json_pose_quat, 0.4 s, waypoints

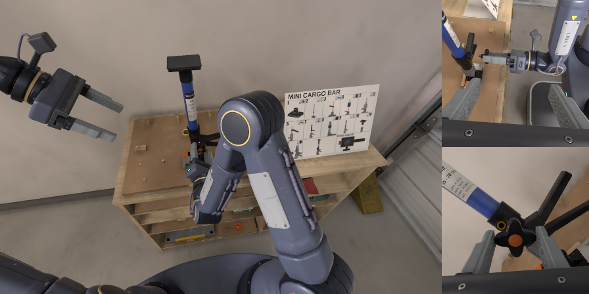R 493 -17 197, 100 -2 0, -1 -69 -72, 49. L 407 165 435, 0 -71 -70, -100 1 -1, 84. Base. Camera 49 -12 725, 64 -11 -76, -17 -99 0
{"right": {"position": [0.493, -0.017, 0.197], "rotation": [0.274, -0.647, 0.283, -0.653], "gripper": 0.049}, "left": {"position": [0.407, 0.165, 0.435], "rotation": [0.271, 0.649, -0.656, 0.272], "gripper": 0.084}, "base": [0.000, 0.000, 0.000]}

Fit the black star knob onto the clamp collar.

{"right": {"position": [0.498, -0.007, 0.207], "rotation": [0.181, -0.680, 0.189, -0.684], "gripper": 0.039}, "left": {"rotation": [0.271, 0.649, -0.657, 0.272]}}
